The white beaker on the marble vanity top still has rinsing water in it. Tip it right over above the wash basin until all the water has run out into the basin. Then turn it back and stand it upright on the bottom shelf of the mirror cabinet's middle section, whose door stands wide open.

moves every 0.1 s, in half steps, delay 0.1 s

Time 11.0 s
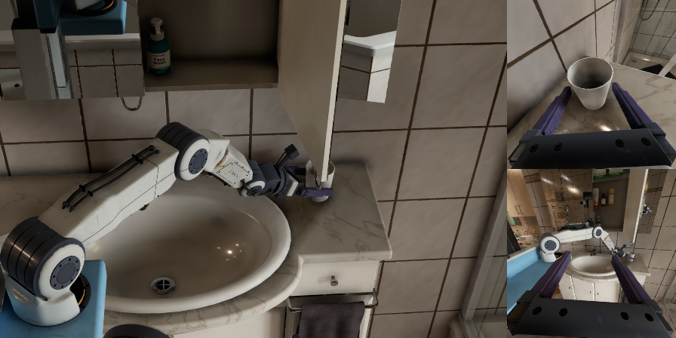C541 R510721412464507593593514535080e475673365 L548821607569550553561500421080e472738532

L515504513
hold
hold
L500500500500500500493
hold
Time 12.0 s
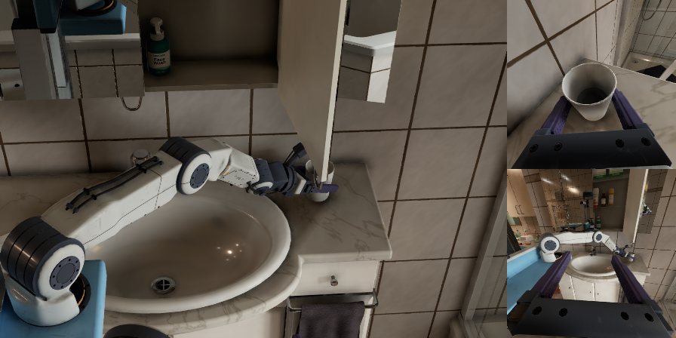C541 R510721411464507593593514535080e475673365 L552822609569550553561500421064e472745531

L500490500
L500480500500500500493
L500468500500500500504
L500464500
L500472500
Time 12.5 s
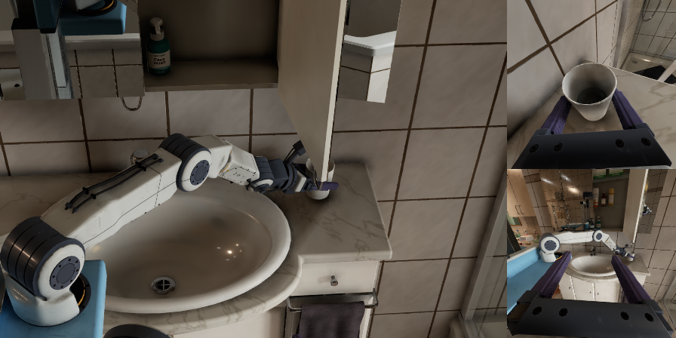C541 R510721412464507593593514535080e475673365 L552820609568550553561500421064e472742531

hold
hold
hold
hold
hold
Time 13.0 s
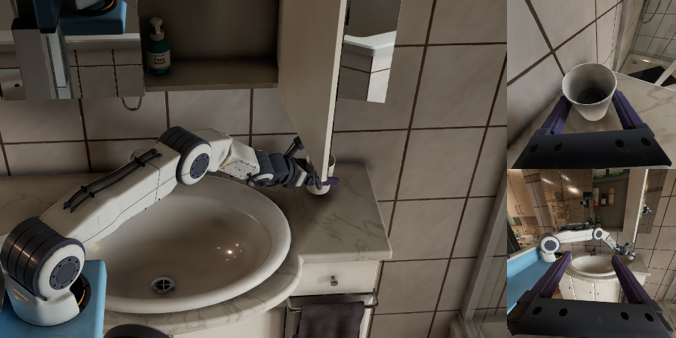C541 R510721412464507593593514535080e475673365 L552817609568550553561500421064e472739531

L487498493500502500500
L472496485500504500500
L450494470500506500500
L435492457500508500500
L417492441500508500500
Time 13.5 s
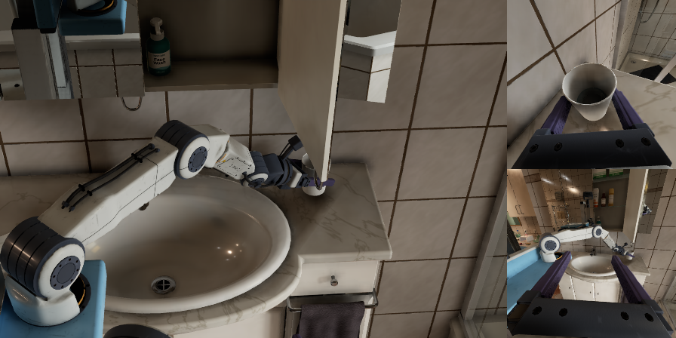C541 R510721412464507593593514535080e475673365 L548816607569550552560500420064e471734532

L406490426500508500500
L398492418
L398494412500504500500
L398498409
L400498408
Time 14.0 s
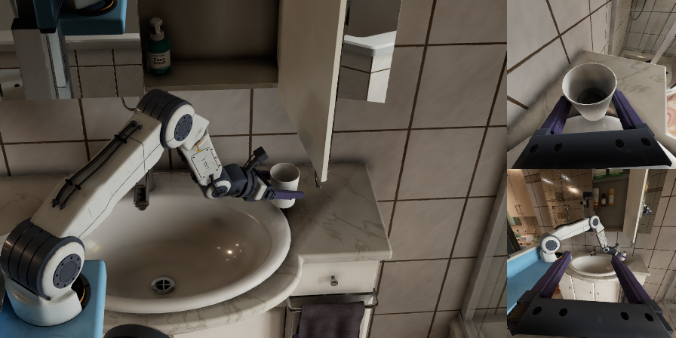C541 R510721411464507593593514535080e475673365 L528815592572550549556500417064e464718533

L401498406
L404498404
L407498398493498498500
L411498397486496494500
L421498396475494488500
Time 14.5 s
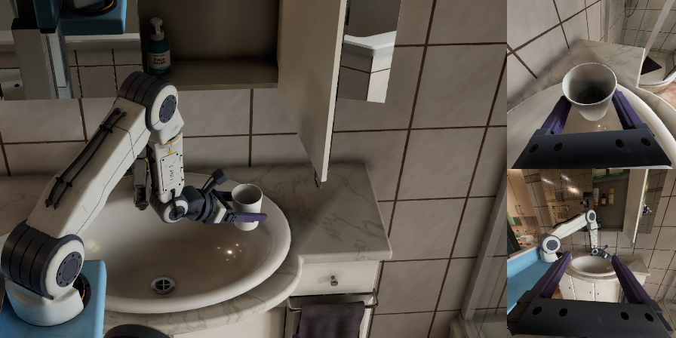C541 R510721412464507593593514535080e475673365 L506814573572550548556500417064e457709534

L431498400467492485500
L448498412459490483500
L463500425458490482500
L476500443458490482500
L486500453460490480500
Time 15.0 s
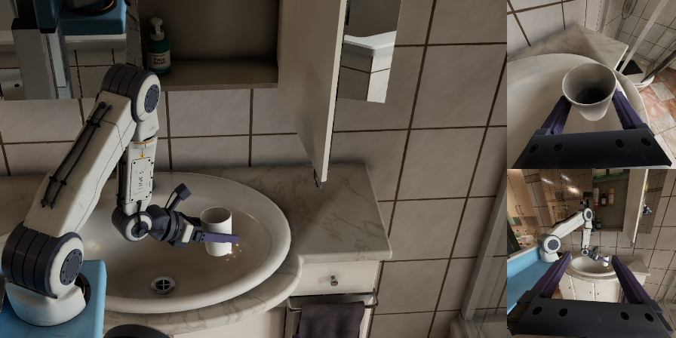C541 R510721411464507593593514535080e475673365 L492814553574554541560475424064e449707537

L493500463460490480500
L497502467458490479500
L499502473460490478500
L501502477460490478500
L505500482460490478500
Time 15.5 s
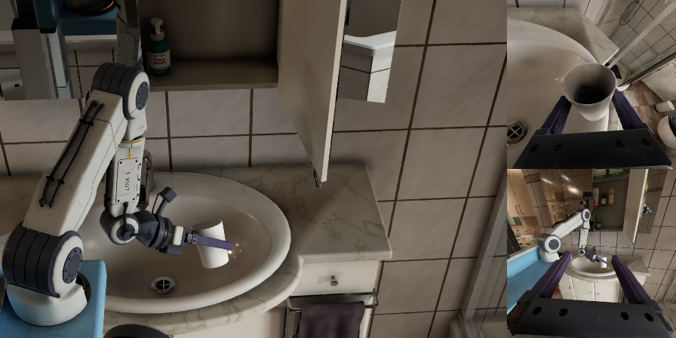C541 R510721411464507593593514535080e475673365 L490814544579553530559445441064e444708539

L506498486460490478500
L507496490461490476500
L506496492462490478500
L507494493462490478500
L509492495460492478500
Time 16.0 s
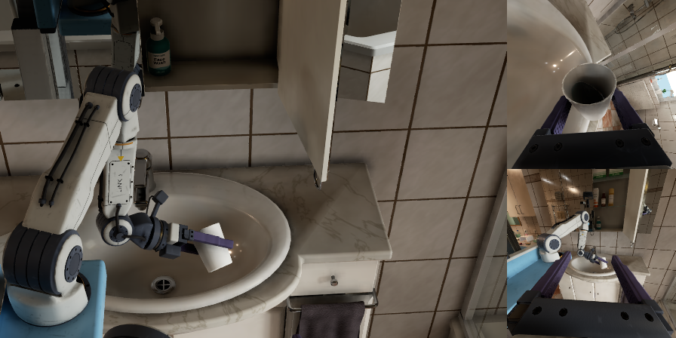C541 R510721412464507593593514535080e475673365 L491814541586546520551420468064e440712542

L509492497460492478500
L507494499460492478500
L506494500460492478500
L506494503460492478500
L506492503460492478500
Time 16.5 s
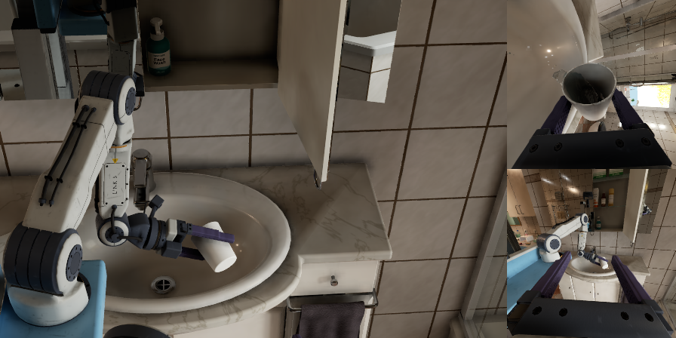C541 R510721411464507593593514535080e475673365 L493812541592537513537407498064e437717544

L504492504461492479500
L503490506458492479500
L503488509458492479500
L503488509458494479500
L503486509460494478500
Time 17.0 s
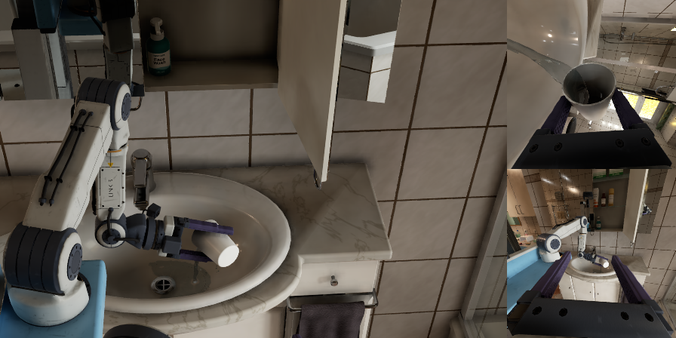C541 R510721411464507593593514535080e475673365 L494810542596526509522407529064e434722546

L501484510461494479500
L500482511460496478500
L498480513460496478500
L498478513458496479500
L497476514458496479500
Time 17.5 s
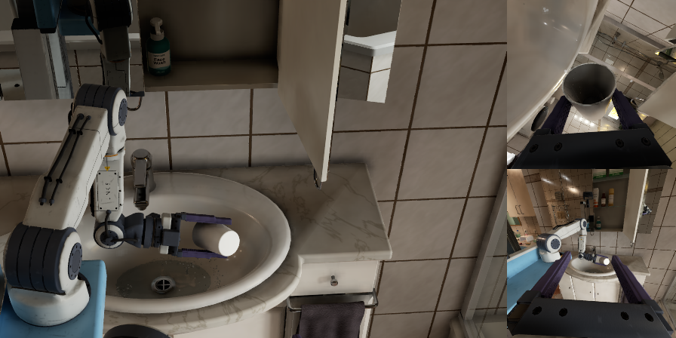C541 R510721411464507593593514535080e475673365 L494807544599514507508416554063e432725547

L497472517460496478500
L495470518460496478500
L495468518461498476500
L492466518462498478500
L492468518467498479500
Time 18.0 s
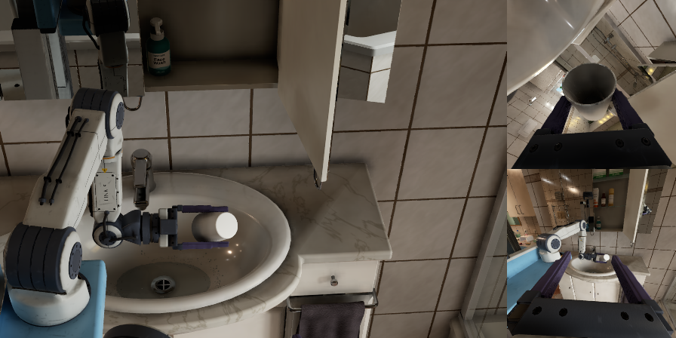C541 R510721411464507593593514535080e475673365 L493801548600499507493439579063e430728548

L494472514474498484500
L497478511479500487500
hold
hold
L499498501
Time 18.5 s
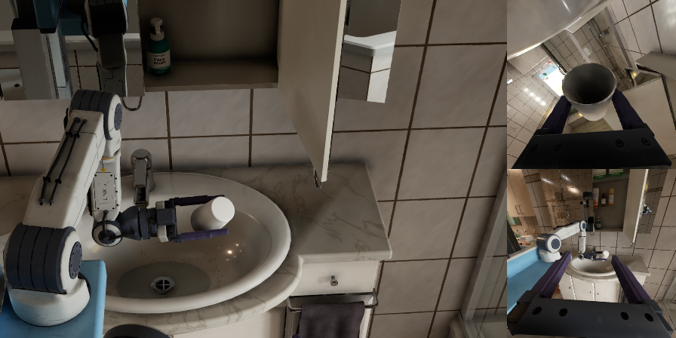C541 R510721412464507593593514535080e475673365 L493796550599490509488454588063e430729548

hold
hold
L506490500504502504500
L513480499510502510500
L520466498519504518500
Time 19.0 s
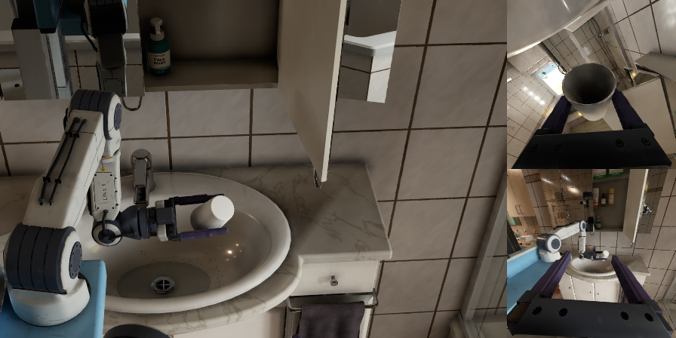C541 R510721412464507593593514535080e475673365 L493795551599490509488454588063e430728548

L524458497526506522500
L527452499530508526500
L525448501533508529500
L524448502534506531500
L518450505536506529500
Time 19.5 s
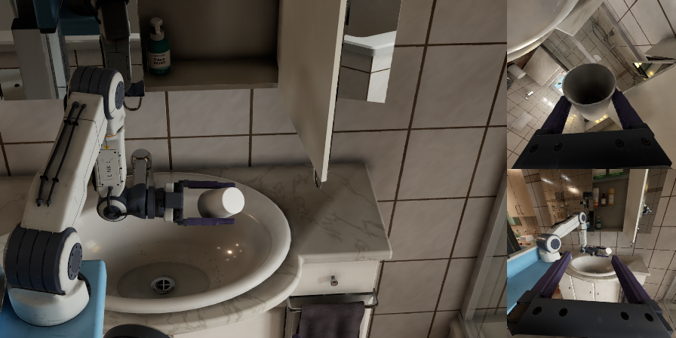C541 R510721412464507593593514535080e475673365 L498787550600505504500437578063e433710543

L512454510536506529500
L508458517536504529500
L502462523534502531500
L501464527534502531500
L498466532534502531500
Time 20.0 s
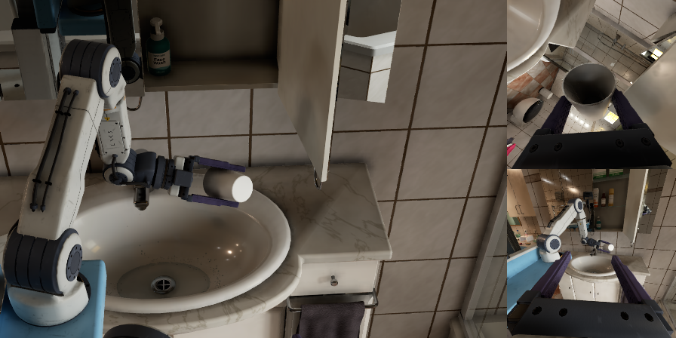C541 R510721412464507593593514535080e475673365 L500777553596526505518421558063e434690531

L496466537536502529500
L496468539536500529500
L496466542536500529500
L493466545534500531500
L490464548534500531500
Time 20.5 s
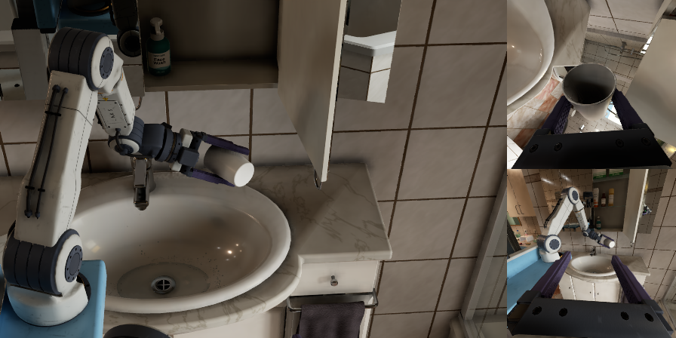C541 R510721411464507593593514535080e475673365 L500770561589544513537414536063e434677518

L489462549536498529500
L487462548536498529500
L487460548536498529500
L487458548534498531500
L486458549534498531500
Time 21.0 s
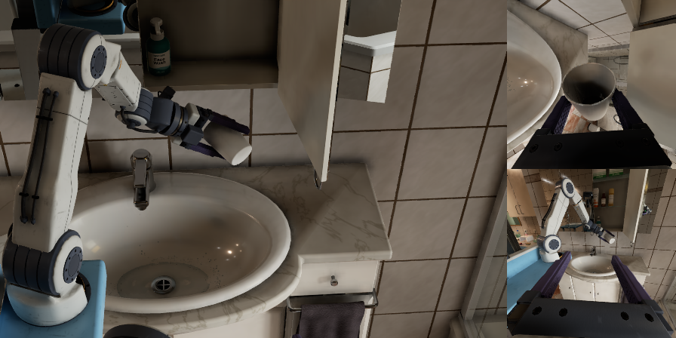C541 R510721412464507593593514535080e475673365 L498761572576558529558419511063e433669506

L483456549536498532500
L483456549536498532500
L484452548536496529500
L483452546534496531500
L482450545534496531500
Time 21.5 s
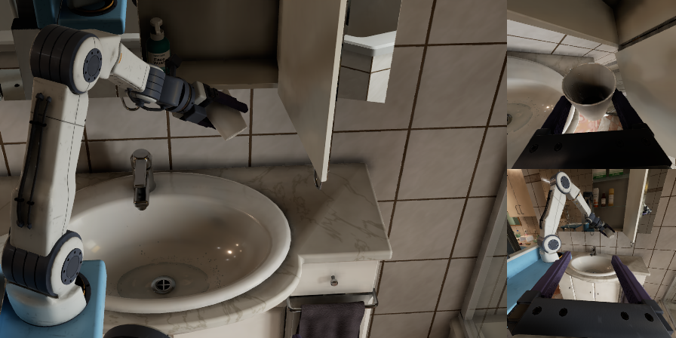C541 R510721411464507593593514535080e475673365 L495753582563564545573432494063e433666500

L480450546534498531500
L480450546534498531500
L479450545533496532500
L479450545533496532500
L479450545533496532500
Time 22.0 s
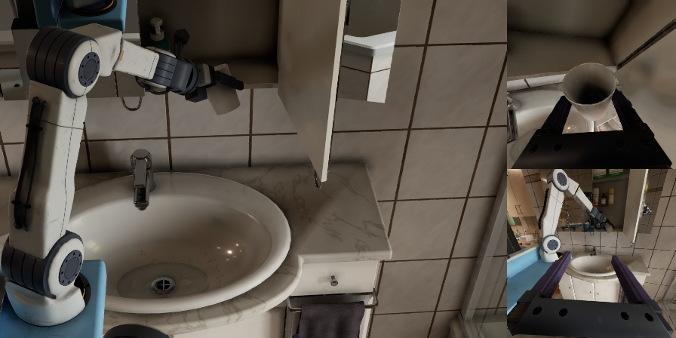C541 R510721412464507593593514535080e475673365 L490741592545562564588457480063e434664495

L479454545531496534500
L479458547530494535500
L477468549529492536500
L476484559526490536500
L478502567524490535500
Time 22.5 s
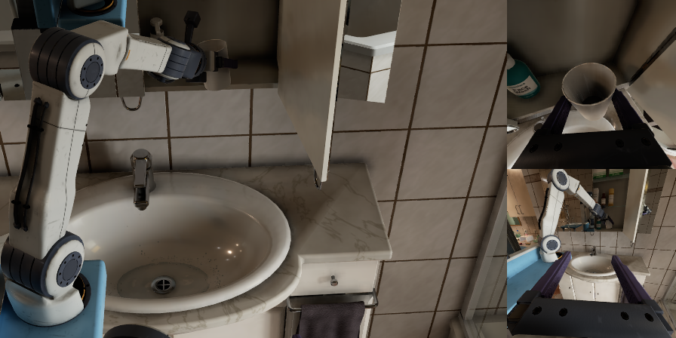C541 R510721411464507593593514535080e475673365 L486733603528554579596485476063e437665496

L486518579516490523500
L499526583508492512500
L503530571503494503500
L504528551
L503518527500498500500
